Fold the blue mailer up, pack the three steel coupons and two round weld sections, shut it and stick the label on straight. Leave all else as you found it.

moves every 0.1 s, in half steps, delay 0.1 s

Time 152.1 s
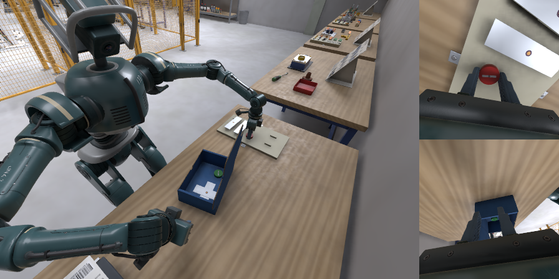C541 R484640319523583551408501539034e396592285 L562665450500600500539500592038e508595501

L478398486
L457416471
L432450459
L413478450e497488509
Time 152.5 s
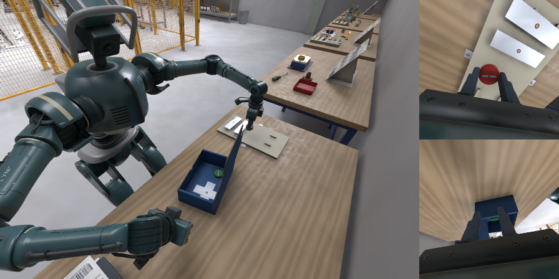C541 R484640319523583552408501539034e396592285 L557646447501600499539500592038e507590503

L405492445e499492506
L404496444e501496497
L404496444e505498489
L408496442e511498481
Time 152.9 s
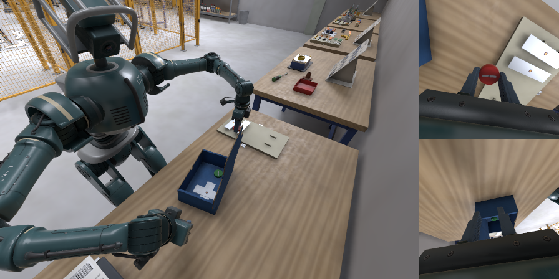C541 R484640319523583552408501539034e397592285 L535643435501600500539500592038e506588504

L415498434e519498463
L424500423e526500446
L438500411e532502426
L452502400e531498407
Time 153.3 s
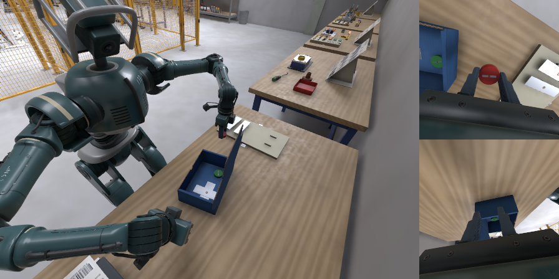C541 R484640319523583551408501539034e397592285 L517643420500600500539500592038e512588492

L461504396
L462506398
L466522407499500498500
L472544422
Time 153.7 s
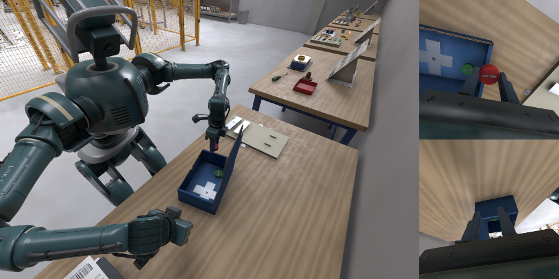C541 R484640319523583551408501539034e397592285 L508644398500600500539500592038e516589470

L484574455
L494596484e497546485
L500592500e496542498
L501570502e496532498
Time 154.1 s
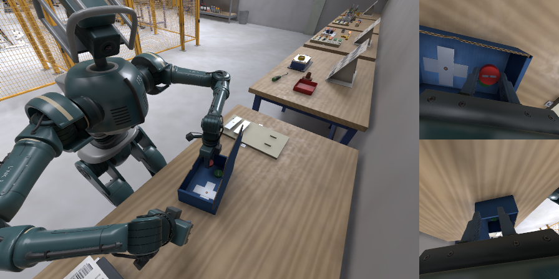C541 R484640319523583551408501539034e397593285 L505661390500600500538500592038e516598463

L501538502e498514501
Le499504503
hold
L500500500
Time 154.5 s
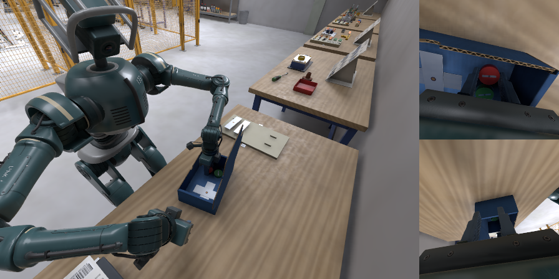C541 R484640319523583551408501539034e396592285 L505668390500600500538500592038e515600463

L500502500500500500514
hold
hold
hold
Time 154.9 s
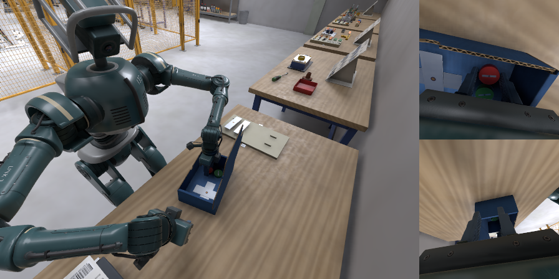C541 R484640319523583551408501539034e396592285 L505668390500600500539500592052e515600463

L500492500
L500452500
L500410500
L504392507500502500500
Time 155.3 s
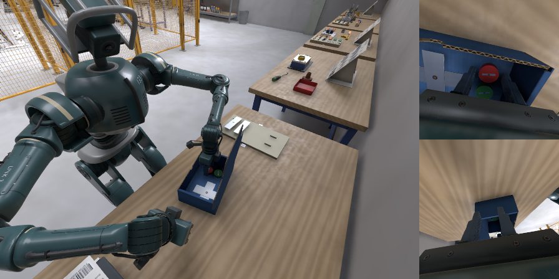C541 R484640319523583552408501539034e396592285 L505661390500600500538500592052e516595464

L507402517500506500500
L513438534501518502500e501464538
L517472551501532502500
L522492562501538502500
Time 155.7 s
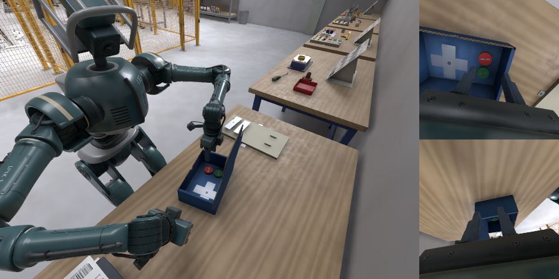C541 R484640319523583552408501539034e396592285 L507644395500600499547501588052e516588471

L523496566500540500500
L524498568501538502500
L524498568501538502500
L526500567501538502500
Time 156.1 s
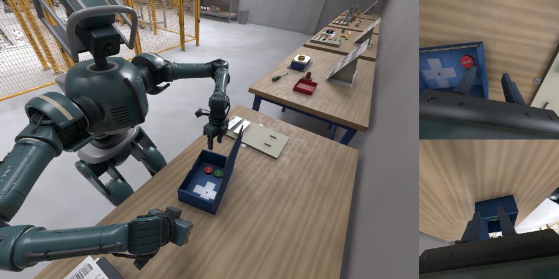C541 R484640319523583552408501539034e396592285 L512643408500600499568501573052e514588483

L526500567500540500500
L529500565500540500500
L532502563500538500500
L538504561501538502500
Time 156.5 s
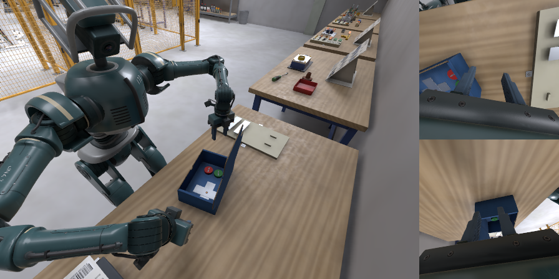C541 R484640319523583552408501539034e396592285 L518643424500600499588501547052e508589500

L542504559501540502500e479496543
L543504558500540500500e477496537
L545504556500538500500e479500533
L547506555500538500500e482502527
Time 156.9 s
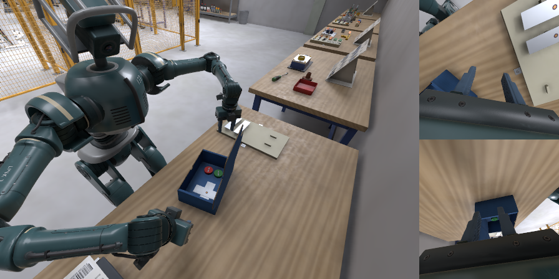C541 R484640319523583552408501539034e396592285 L526643435499600499597501523052e505588507

L547506555502540499500e484500523
L547506555502540499500e484500523
L547506555500540500500e486500519
L547506555500540500500
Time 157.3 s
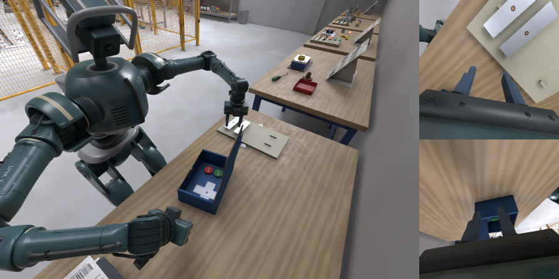C541 R484640319523583552408501539034e396593285 L538645448500600500600500490052e500589513

L547506555500538500500
L545506556500538500500
L547506555500540500500
L546506554500540500500
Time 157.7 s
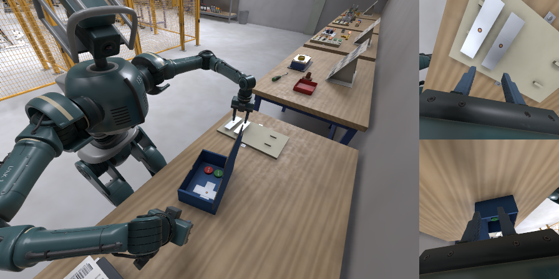C541 R484640319523583552408501539034e396593285 L547646459499600500594501466052e498589515

L543506550500536500500
L527502533502522499500
L509500511502508499500
hold
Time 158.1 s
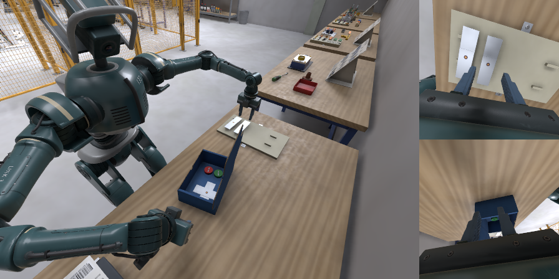C541 R484640319523583551408501539034e396593285 L555647469499600500583501444052e498590516

hold
L500526500500502500500
L498552501
L499566503500502500500
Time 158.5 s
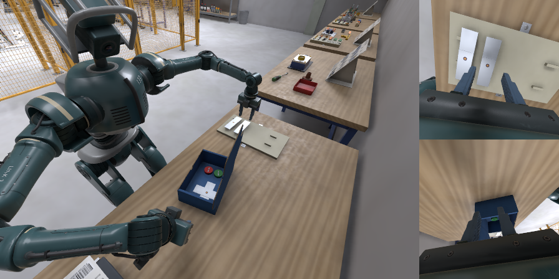C541 R484640319523583551408501539034e396593285 L555651469499600500582501443052e498591516

L501562502
L498552501e506506494
L498540501
L500520500
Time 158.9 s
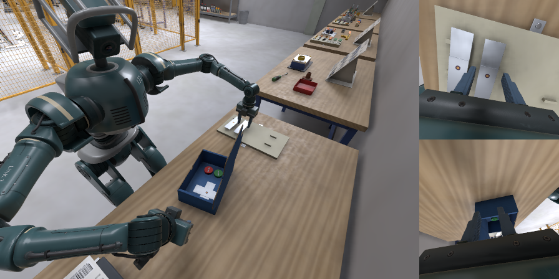C541 R484640319523583551408501539034e396593285 L555663469499600500582501442052e499593515

hold
L500500500
hold
L500500500500502500460
L500500500500502500460
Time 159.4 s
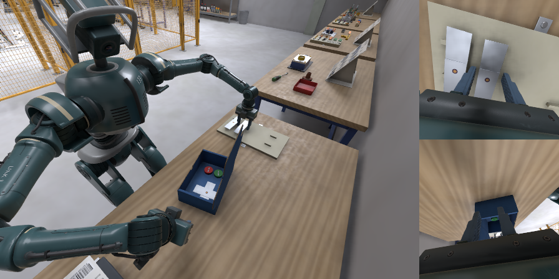C541 R484640319523583551408501539034e396593285 L555665469500600500582500442052e499594515

L500500500500500500460
L500500500500498500460
L500500500500500500490
L500500500500500500490
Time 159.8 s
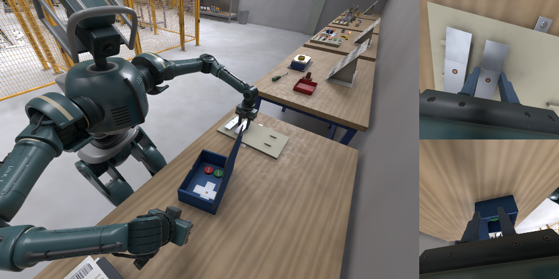C541 R484640319523583551408501539034e396593285 L555665469500600500581500442038e499594515

L500500500500500500490
hold
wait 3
L502452499
L498408494
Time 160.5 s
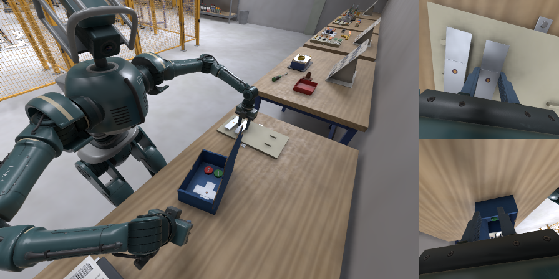C541 R484640319523583551408501539034e396593285 L555662469499600500581501442037e499593515

L480398475500498500500
L462420454500496500500
L445452433500494500500
L434480419500494500500
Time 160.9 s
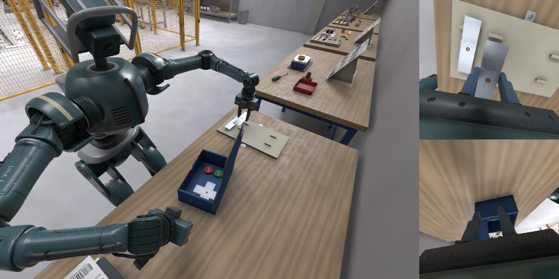C541 R484640319523583552408501539034e396593285 L550645462500600500583500443037e498589516

L428494414501494502500e518496481
L426496412498494501500e523494473
L428496414498494501500e525496466
L428496414498494501500e530500458
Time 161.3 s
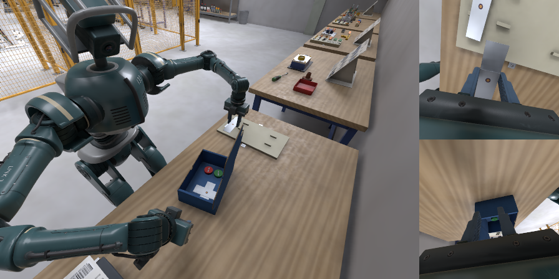C541 R484640319523583551408501539034e397592285 L532643442500600500585500448037e502588510

L428496411500494500500e532498447
L431496409500494500500e535494438
L441498405498494501500
L447500400498494501500
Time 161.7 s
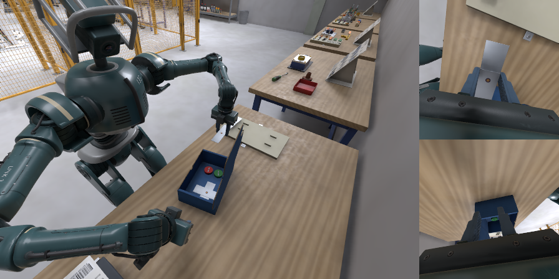C541 R484640319523583551408501539034e397592285 L517643422500600500588500452037e510588496

L454500399500494500500
L457500396500494500500
L459502395499494498500e518498394
L459502395499494498500e511498394
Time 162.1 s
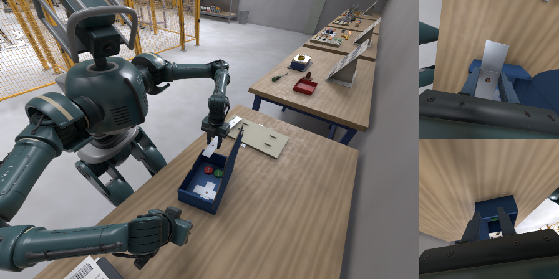C541 R484640319523583551408501539034e397592285 L507643400500600501590501456037e516588473

L459500395497494499500e501500391
L460504397498494501500e494502394
L464520404500494500500e486506401
L471542418499494498500
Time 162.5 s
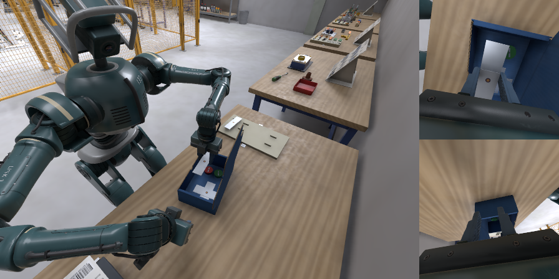C541 R484640319523583551408501539034e397592285 L500644380499600501592501460037e516588456

L487574451
L500598483
L504596499
L504574502
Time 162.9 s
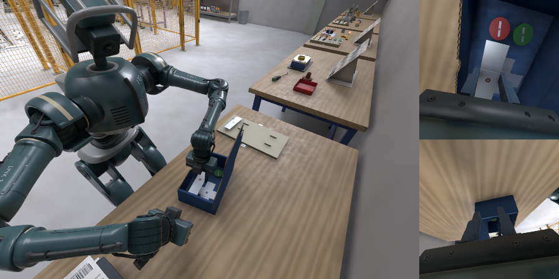C541 R484640319523583551408501539034e397592285 L497663371499600500592501462037e512598443

L501540502
hold
hold
L501502502
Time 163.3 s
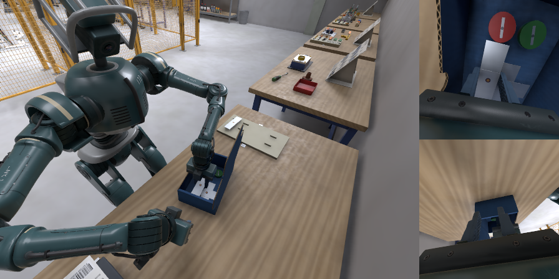C541 R484640319523583551408501539034e397592285 L497668371500600500592500462037e512601443

L501502502500500500514
hold
hold
hold
L500494500
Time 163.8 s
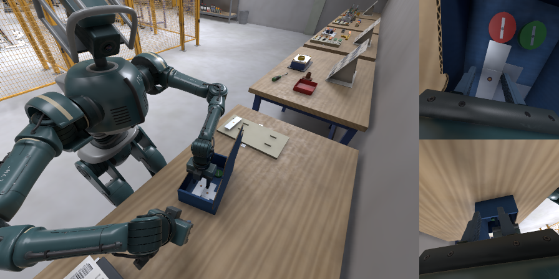C541 R484640319523583551408501539034e396592285 L497668371500600500592500462051e512601443

L500458500
L500414500e508452504
L499394506e508442509
L500400517e509448520
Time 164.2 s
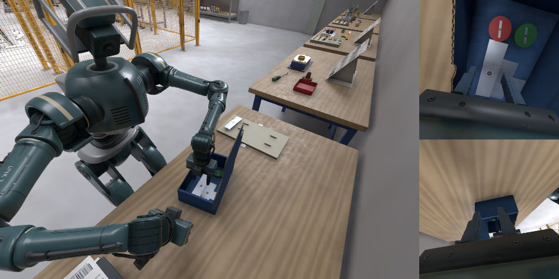C541 R484640319523583552408501539034e396592285 L497656371500600500592500462051e513593445

L513432549501504502500e513462549
L530466581501506502500
L539488597501506502500
L539496601501506502500
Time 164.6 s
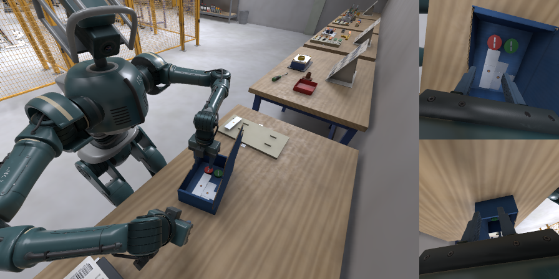C541 R484640319523583552408501539034e397592285 L501643384500600500591500459051e516588460

L538498600501508502500
L538498600501508502500
L538500600501506502500e485498599
L541500600500506500500e474494602
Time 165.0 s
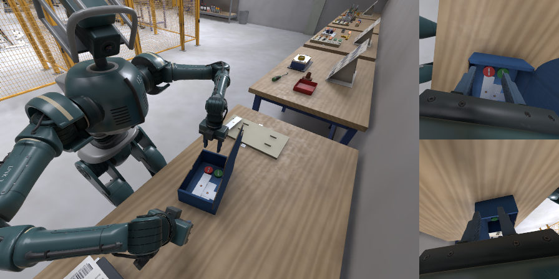C541 R484640319523583552408501539034e396592285 L510643406499600500589501454051e514588483

L541500600500508500500e469498598
L541500600501508502500e463502588
L544504598503506501500e461502582
L544506598502506499500e456500575
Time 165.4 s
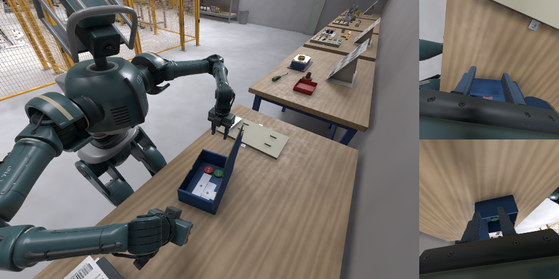C541 R484640319523583552408501539034e396592285 L518643425499600499587500450051e509588499

L546506597500506500500
L546508597500506500500
L546510597501508502500
L548508596502508499500
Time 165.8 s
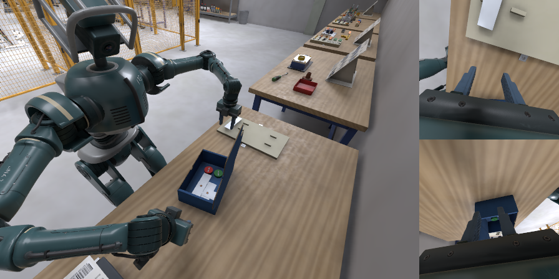C541 R484640319523583552408501539034e396592285 L529645448499600500584500445051e497589517

L548508596502506499500
L546508597500506500500
L546508597500508500500
L541508590502506499500
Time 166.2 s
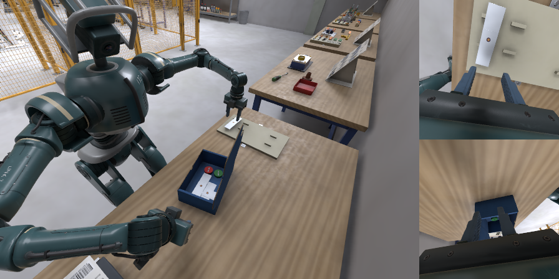C541 R484640319523583552408501539034e396592285 L539646469499600499581500441051e489589525

L526506557502504499500
hold
hold
hold
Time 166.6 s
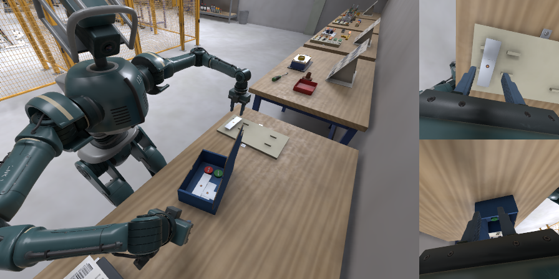C541 R484640319523583552408501539034e396592285 L544647479500600500579500439051e487589527

hold
hold
L500526500
L497552499
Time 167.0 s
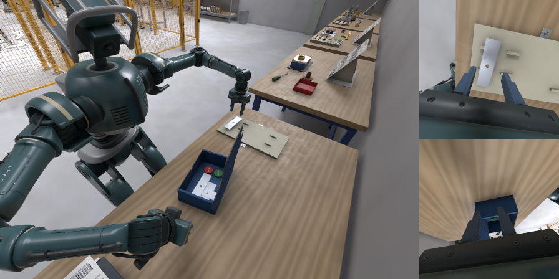C541 R484640319523583552408501539034e396592285 L544649479500600500579500439051e487590526

L497564499500502500500
L498560501500502500500
L498550501
L500538500
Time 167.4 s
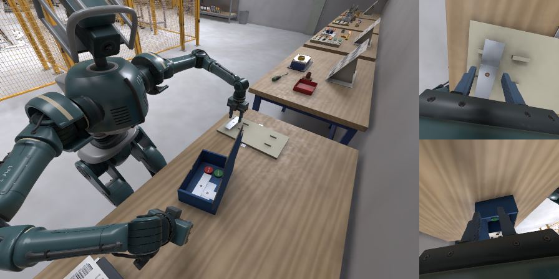C541 R484640319523583551408501539034e396592285 L544662479499600500579501438051e488592526

L500522500
hold
hold
L500500500
L500500500500500500460
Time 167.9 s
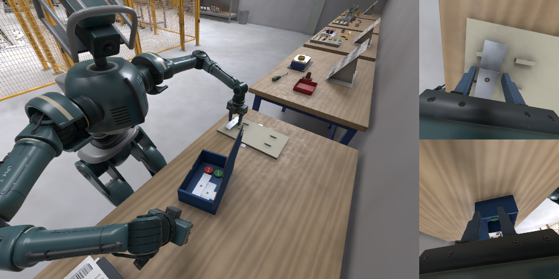C541 R484640319523583551408501539034e396592285 L544664479500600500579500438051e488593525

L500500500500500500460
L500500500500500500460
L500500500500500500460
L500500500500500500490
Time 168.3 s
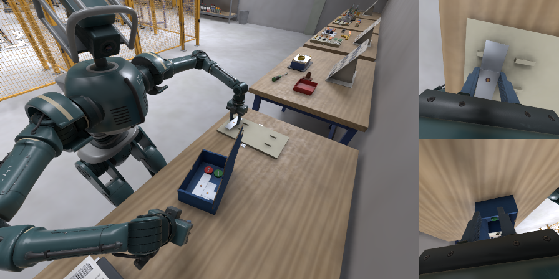C541 R484640319523583551408501539034e396592285 L544664479500600500579500438037e488593525

L500500500500500500490
L500500500500500500490
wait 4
L500456500
Re499500498 L499412496e493478507
L490400475500498500500
L479418454500496500500
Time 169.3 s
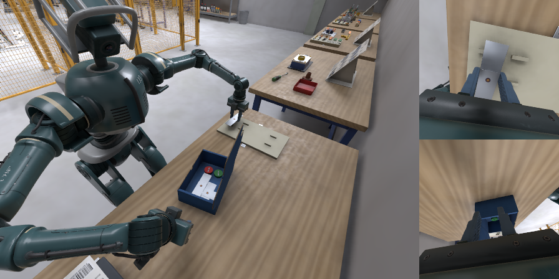C541 R484640319523583551408501539034e397592285 L544656479500600500579500438037e487590526

L468452430501496502500
L460478411500494500500
L457492404500492500500
L455496405498492501500
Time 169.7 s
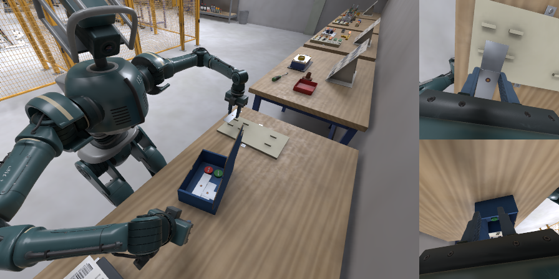C541 R484640319523583551408501539034e396592285 L537644465500600501581500441037e491589523

L455496405498494501500e543496457
L455496405500494500500e546494450
L454496403500494500500e546496440
L454496403500492500500e545498434
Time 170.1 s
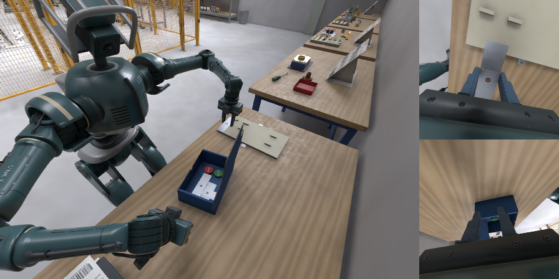C541 R484640319523583551408501539034e397592285 L526643442500600501584501446037e503588510

L457496404497492499500e542494426
L457498404497494499500
L459500403500494500500
L460500401500492500500
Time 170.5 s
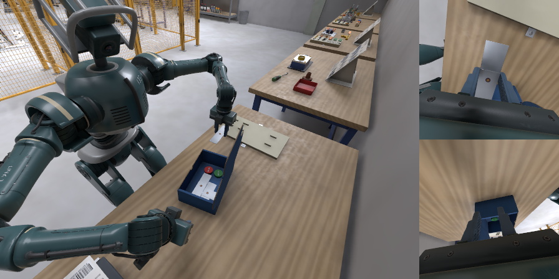C541 R484640319523583551408501539034e397592285 L517642423500600500587500450037e509587498

L463500402498492501500
L461502403497494499500
L460502401499494498500e514498399
L460502401500494500500e507496396
